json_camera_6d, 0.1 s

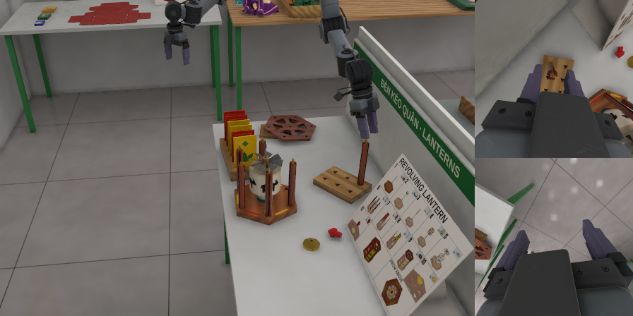R -258 -428 2195, 2 84 54, -78 -33 54, 94. L 437 -85 1685, 25 92 29, -73 37 -58, 40. Base. Camera 1080, -2 -84 -54
{"right": {"position": [-0.258, -0.428, 2.195], "rotation": [-0.629, 0.427, -0.650, -0.777, -0.326, 0.538], "gripper": 0.094}, "left": {"position": [0.437, -0.085, 1.685], "rotation": [0.641, 0.070, -0.764, -0.727, 0.374, -0.576], "gripper": 0.040}, "base": [0.000, 0.000, 0.000]}

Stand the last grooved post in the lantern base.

{"right": {"position": [-0.258, -0.428, 2.195], "rotation": [-0.629, 0.427, -0.650, -0.777, -0.326, 0.538], "gripper": 0.094}, "left": {"position": [0.437, -0.077, 1.689], "rotation": [0.640, 0.070, -0.765, -0.728, 0.375, -0.574], "gripper": 0.040}, "base": [0.000, 0.000, 0.000]}
